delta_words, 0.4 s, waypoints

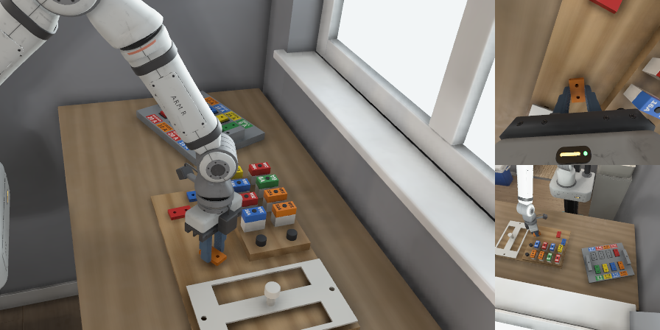R -14 746 769, 1 100 0, 64 -1 77, 27. Camera 776, 4 57 82, 100 -7 0

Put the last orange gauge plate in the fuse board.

R left 30 up 24 away 135 ccw 21 close 3
